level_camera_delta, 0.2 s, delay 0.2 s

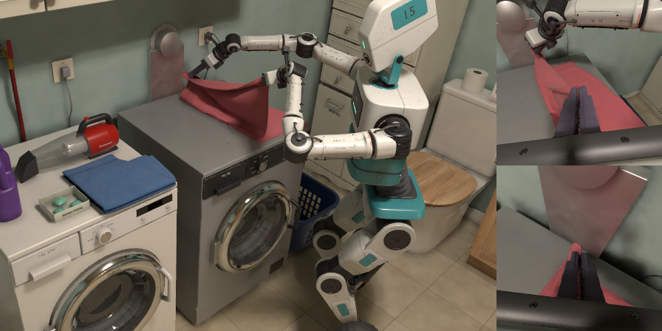R -165 961 2121, -66 71 26, 37 0 93, 5. L 139 839 1863, -33 49 81, 90 -11 43, 4. Base. Camera 1937, 5 56 83, 100 -8 0

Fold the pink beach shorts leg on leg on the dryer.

R512502512500502500498 L520505517497506506496 B500500500
